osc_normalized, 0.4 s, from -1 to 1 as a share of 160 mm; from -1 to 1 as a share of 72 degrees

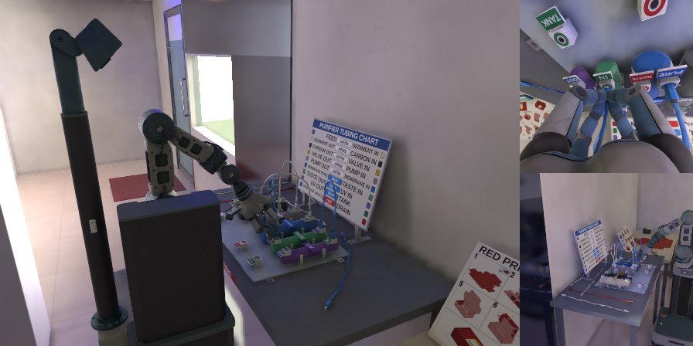R 154 -400 107, -22 -53 -82, 50 -78 37, 6, tips 0 -10 156, 11 0 156, 0 14 157, -13 0 157. Base. Camera -952 117 728, 87 -37 -32, -40 -92 -2

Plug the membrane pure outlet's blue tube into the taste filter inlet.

[-0.007, 0.001, -0.048, 0.000, 0.000, 0.000, 1.00, 0.000, 0.000, 0.000, 0.000, 0.000, 0.000, 0.000, 0.000, 0.000, 0.000, 0.000, 0.000, 0.000, 0.000, 0.000]
